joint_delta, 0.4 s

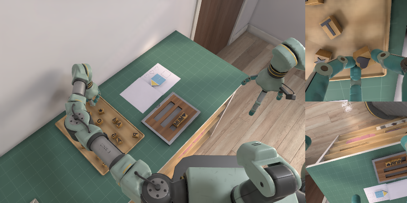R joints 111 40 -82 110 -115 131 116, 423 -179 307, 0 0 -100, 0 100 0, 142, tips 0 -82 147, 71 41 147, -71 41 147. L joints 80 53 -84 49 -124 100 35, 560 544 41, 1 0 -100, 33 94 0, 19, tips 0 34 147, 7 -5 147, -7 -5 147. Torso joints 380. Base. Camera -81 235 1046, 54 0 -84, 1 -100 1

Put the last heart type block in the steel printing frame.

L541526475592492542435485t500490497i496506497m504507497 B500500500
